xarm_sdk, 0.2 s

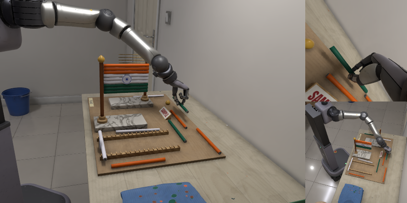R 327 -687 867, -10 -11 -99, 53 -85 4, 2, tips 12 29 104, 13 50 105, 5 37 61, -9 34 54. Base. Camera -643 -846 1257, 89 26 -37, 31 -95 6
arm.set_servo_cartesian([327.1, -687.5, 867.0, 177.8, 8.2, 31.8])
arm.set_gripper_position(23)
arm.move_thumb(12.1, 28.9, 104.4)
arm.move_index(13.0, 50.5, 105.4)
arm.move_middle(5.3, 36.8, 60.9)
arm.move_ring(-8.5, 33.8, 53.9)
base.move(0.0, 0.0, 0.0)

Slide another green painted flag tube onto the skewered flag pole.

arm.set_servo_cartesian([304.5, -681.3, 933.0, 172.0, 8.2, 20.5])
arm.set_gripper_position(6)
arm.move_thumb(12.3, 30.9, 103.8)
arm.move_index(12.9, 48.3, 104.8)
arm.move_middle(5.3, 36.5, 61.3)
arm.move_ring(-8.5, 33.8, 53.8)
